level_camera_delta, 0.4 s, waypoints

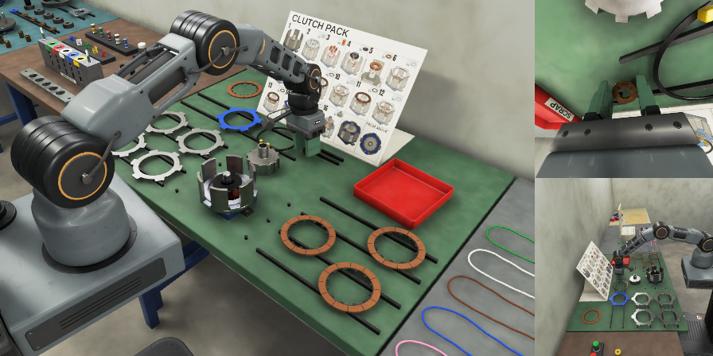R 97 676 981, 9 99 -13, -55 16 82, 38. Base. Camera 703, 0 62 78, 100 1 0

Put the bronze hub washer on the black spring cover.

R403427411500500516492 B500500500
